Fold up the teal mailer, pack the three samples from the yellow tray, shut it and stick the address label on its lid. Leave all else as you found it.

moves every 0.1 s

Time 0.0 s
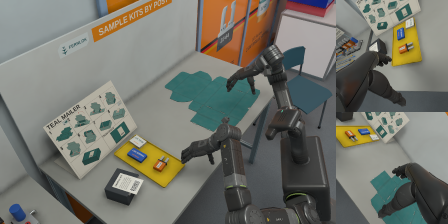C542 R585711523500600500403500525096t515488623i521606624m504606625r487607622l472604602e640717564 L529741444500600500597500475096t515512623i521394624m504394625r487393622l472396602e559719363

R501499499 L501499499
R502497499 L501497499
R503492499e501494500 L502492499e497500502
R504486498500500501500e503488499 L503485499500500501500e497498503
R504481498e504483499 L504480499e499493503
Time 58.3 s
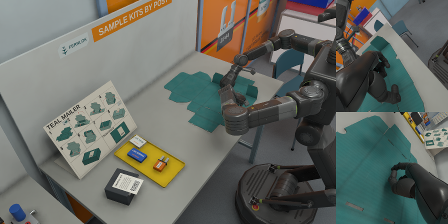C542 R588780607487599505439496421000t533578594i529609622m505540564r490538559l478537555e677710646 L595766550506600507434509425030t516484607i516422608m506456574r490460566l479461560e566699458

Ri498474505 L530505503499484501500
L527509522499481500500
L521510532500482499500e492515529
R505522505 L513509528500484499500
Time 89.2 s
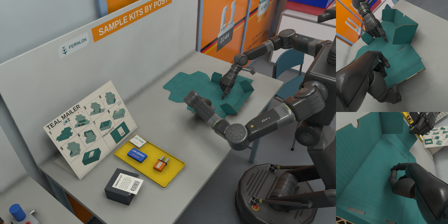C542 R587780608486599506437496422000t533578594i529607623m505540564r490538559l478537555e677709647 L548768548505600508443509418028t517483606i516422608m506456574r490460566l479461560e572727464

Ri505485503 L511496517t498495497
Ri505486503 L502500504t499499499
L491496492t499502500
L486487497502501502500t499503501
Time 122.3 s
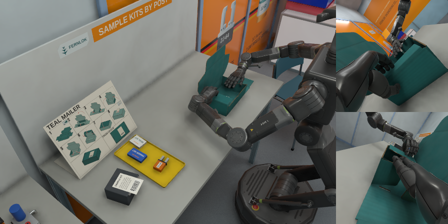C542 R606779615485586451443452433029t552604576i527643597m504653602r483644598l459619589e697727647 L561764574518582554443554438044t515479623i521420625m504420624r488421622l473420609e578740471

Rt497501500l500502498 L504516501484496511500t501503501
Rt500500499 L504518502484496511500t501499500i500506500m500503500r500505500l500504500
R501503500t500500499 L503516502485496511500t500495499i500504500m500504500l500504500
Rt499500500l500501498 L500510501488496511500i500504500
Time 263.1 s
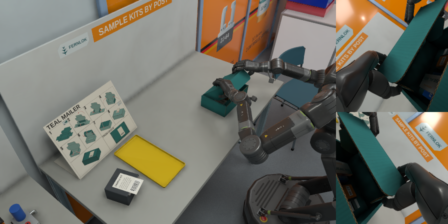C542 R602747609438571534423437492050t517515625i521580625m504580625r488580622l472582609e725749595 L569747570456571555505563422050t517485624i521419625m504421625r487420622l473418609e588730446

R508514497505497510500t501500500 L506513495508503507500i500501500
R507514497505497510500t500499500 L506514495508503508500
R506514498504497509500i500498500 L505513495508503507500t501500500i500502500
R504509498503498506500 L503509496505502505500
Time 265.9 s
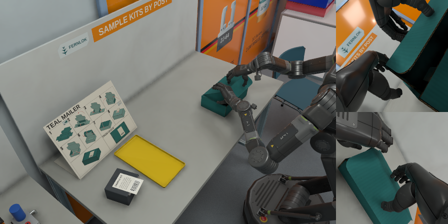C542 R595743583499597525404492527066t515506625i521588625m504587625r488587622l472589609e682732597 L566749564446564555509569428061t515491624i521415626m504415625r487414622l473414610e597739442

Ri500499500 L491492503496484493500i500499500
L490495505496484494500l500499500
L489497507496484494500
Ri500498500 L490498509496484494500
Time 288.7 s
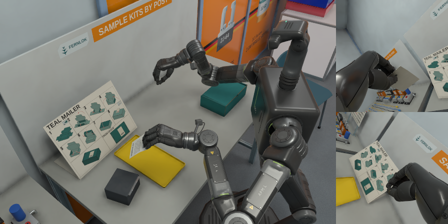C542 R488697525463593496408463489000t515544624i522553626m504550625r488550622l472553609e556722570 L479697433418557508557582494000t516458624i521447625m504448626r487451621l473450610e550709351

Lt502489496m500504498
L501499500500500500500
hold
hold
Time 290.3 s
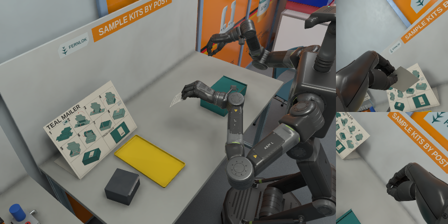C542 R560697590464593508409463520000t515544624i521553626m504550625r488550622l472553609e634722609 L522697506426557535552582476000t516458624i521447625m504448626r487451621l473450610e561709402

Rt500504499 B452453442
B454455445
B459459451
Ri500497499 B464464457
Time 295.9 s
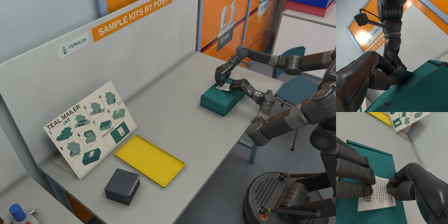C542 R578759602492600496407492464000t515544624i522553626m504550625r488550622l472553609e678728603 L592755591429547552532588465000t516458624i522447625m504448626r487451621l473450610e604744484

R501511500
R501512499t501509496i499494498m500497499 Lt501492497i499506497
R501512499t503525487i498485493m501493496 Lt500497499i500502499m500501499
R501512499t505538476i498477489m501489494 Lt500501500i500499500m500499500r500499500l500499500
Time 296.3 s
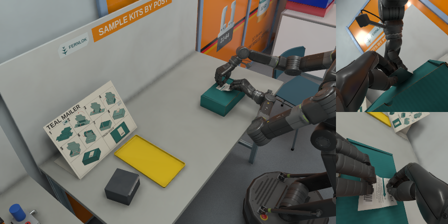C542 R578759602491600497407490464000t515546623i521552625m504549624r488550622l472553609e678729603 L593755591428547552532588465000t516459624i522447625m504448626r487451621l473450610e604744485

Rt506538475i498477488m501489494 Lt500501500i500498500m500498500r500498500l500498500
Lt500502500i500498500m500498500r500497500l500497500
Rt507535477 Lt500502500i500497500m500497500r500497500l500497500
Rt508536477i498478488 Lt500506500i500494501m500493500r500493500l499493500
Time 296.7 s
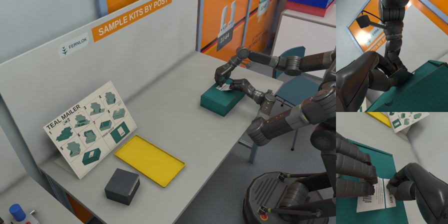C542 R578759602490599496407490464000t513549622i521551625m504548624r488550622l472553609e678729603 L593754591428547552532588465003t516462624i522444625m504445626r488448621l473447610e604744485

Lt500508500i500494501m500492500r500490501l500488500
Lt499508500l498490500
Rt507532480i498480490m501491495 Lt499506500m500498500l500494500
Rt507531482m501492496
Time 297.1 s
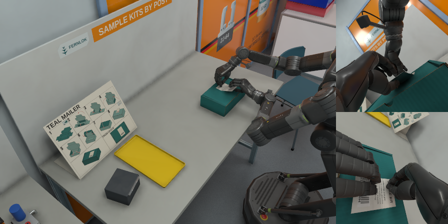C542 R578759602490599496407490464000t513550622i521551625m502548623r488550622l472553609e678729603 L593754591429547552532588465017t516471624i522439626m504438626r487438622l472436610e604744485

Rt505525485i498484493m502494497
Rt504517490i500488495m502496498
Rt503511493i500492497m501498499 Lt498500500
Rt502508495i500494498m500498500 Lt498499500
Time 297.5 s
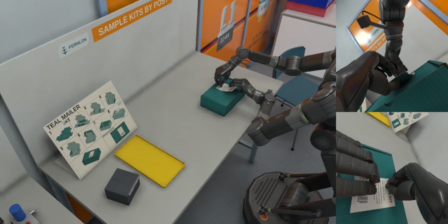C542 R577759603490599496407490464000t514549621i523550625m503548624r488550622l472553609e678729603 L593754591429547552532588465018t515472624i522439626m504439626r487438622l472436610e604744485

Rt500499499i498500500m500500501
Rt500496500i500502501m500502501 Lt499498500
Rt499497500i500502501m500502501
Rt499498500m499503502 L500500499t499498500
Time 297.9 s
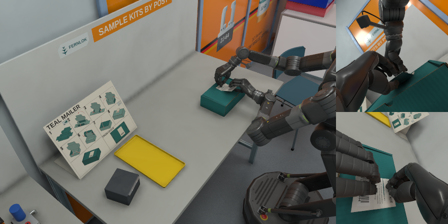C542 R577759602490599497407490464000t514546621i523551625m503548624r488550622l472553609e678729603 L593754591428547552532588465016t514470624i522439626m504439626r487438622l472436610e604744485

L503502496500501501500
Ri501503501 L508504493
Rt499499500 L514504489t500498499
Rt499499500 L520500486e503504492
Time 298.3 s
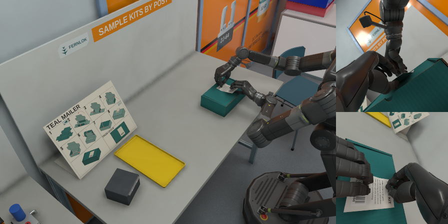C542 R577759602491599496407490464000t514545621i523550625m503547623r488550622l472553609e678729603 L595756588428546552531588465016t515470625i522439626m504439626r487438622l472436610e604745483

Rt499499500i501504502 L526497482e503504491
R503509502t499499500 L529493480
R503499502t499499500i501505502m499504502 L525487478
R505490499t500508497i500499499m500501500 L509481477t500503501i499496500m500497500r500496500l500497500
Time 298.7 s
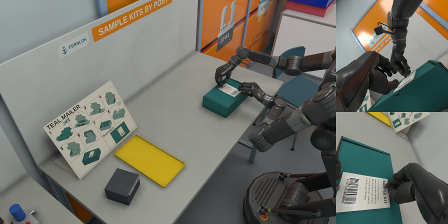C542 R578759602492600497407491464000t513545621i524553626m502550625r488550622l472553609e678729603 L604753579429546553531588465014t515468624i522439626m504439626r487438622l472436610e605747478

R513490491t503523489i498488494m501495497 L493476470t500509501i499491500m500491500r500491500l500491500
R520496485t504524488i498486493m501493496 L482471462t500514501i500486500m500486500r500489500l500486500e478484464
R518511487t504522489i497488494 L476468456t501516500i500484500m500484500r500488500l500485500e475478458
R508517494t503514493m502494497 L476468456r500489500l500489499e478475456
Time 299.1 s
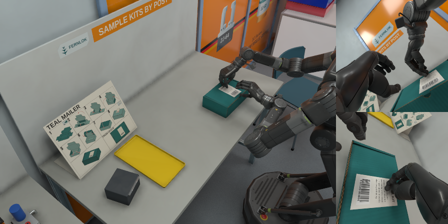C542 R584760598492600497407491464000t515564613i524543621m503545622r488550622l472553609e683733604 L596741565429547553531588465044t515483625i521423626m504423626r487425622l472421610e597741465

R501514499t503508497i497495498r500501500 L475469457r500492500e482473454
R501506501t503507497i497495498 L478472462e485473458
R501496501t502505498i497497499 L486482476t500501500e491483473
R505487498t501498502i498501500m500501501
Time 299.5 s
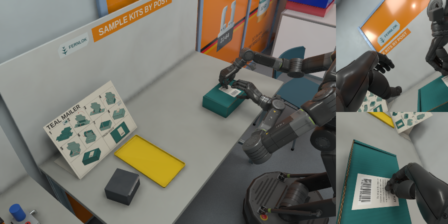C542 R584759597492600497407492464000t515564614i523545623m504545622r488551622l472553609e683733604 L588732552429547553531588465052t515487625i521420626m504420626r487419622l472417609e590731449

R518487488t500490506i499503501m500503502
R530496480t499482509i500505501m500505502 L501499501
R526511483t499482510i501505501 L502499500
R512517493t498482509i501504500m499505502
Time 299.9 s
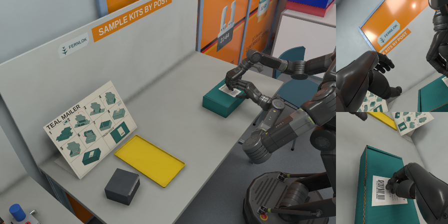C542 R592760591492600497407491464000t515564616i523548623m504546623r488551622l472553609e690737604 L588732552429546553531588465052t515487625i521420626m504420626r487419622l472417609e590731449

R501514499t497482509i501504500
R500503501t497480508i502504500m498506502
R501484501t497472510i503512502m498513504r499509501l499508501
R503465504t496462510i504523503m498525505r499520502l498519502
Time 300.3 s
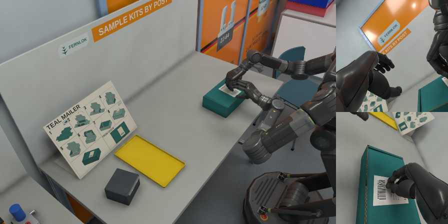C542 R592757591492600497407491464000t514555621i525553622m503550623r487555622l472557610e691738604 L588733552429546552531588465052t515487625i521420626m504420626r487419622l472417609e590731449

R511453511t496455507i502531501m498533504r498527500l499524501
R522458518t497464503i500524500m500525501r501520499l501521499
R531466525t500481499i498513500m501514499r501512498
R536473529t501493499i498504501m502505499r501505499l501506499
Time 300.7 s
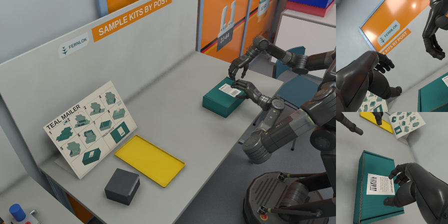C542 R601741599492600497407491464052t511514627i525581624m502580625r487579622l472581610e693732611 L588732552429546553531588465052t515487625i521420626m504420626r487419622l472417609e590731449

R537477531t502497499i497501501
R537477531t502499499
R536476530t502500499
R533478528i499499500
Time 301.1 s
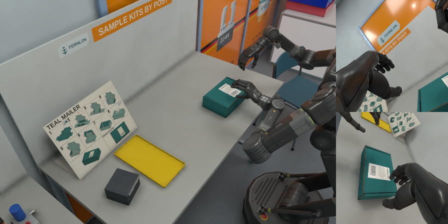C542 R617732610492600497407491464054t513512626i523581624m503581625r487581621l472583610e705729618 L588733553429546552531588465052t515487625i521420626m504420626r487419622l472417609e590731449

R521486518
R508494506t501500499i499499501
R501499499
Rt501501499i499500501m501499500
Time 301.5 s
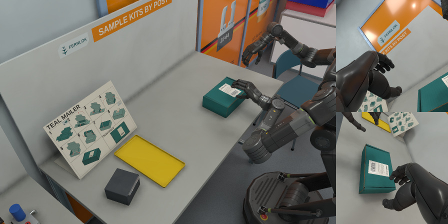C542 R621730613492600497407491464053t514513625i522580625m503581625r487581621l472583610e709727621 L588732553429546552531588465052t515487625i521420626m504420626r487419622l472417609e590731449

hold
hold
hold
R500499500
L501499499
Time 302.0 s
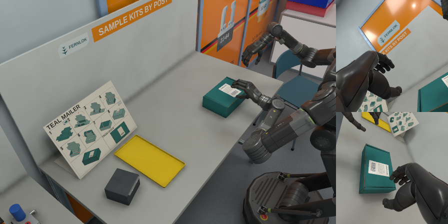C542 R620730613492600497407491464052t514514624i521581626m504580625r487581621l472583610e709727621 L588732553429546552531588465052t515487625i521420626m504420626r487419622l472417609e590731449

hold
hold
hold
hold
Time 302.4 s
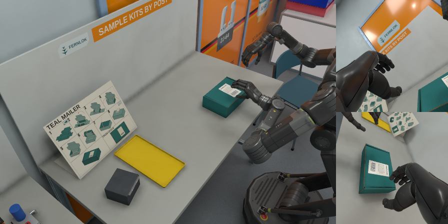C542 R620730613492600497407491464052t514514624i521581626m504580625r487581621l472583610e709727621 L588732553429546552531588465052t515487625i521420626m504420626r487419622l472417609e590731449

hold
hold
hold
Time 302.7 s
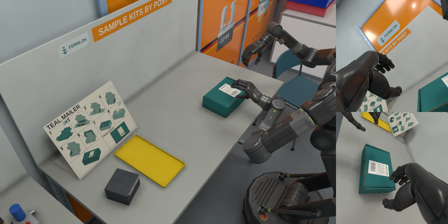C542 R620730613492600497407491464052t514514624i521581626m504580625r487581621l472583610e709727621 L588732553429546552531588465052t515487625i521420626m504420626r487419622l472417609e590731449

L501499500
done
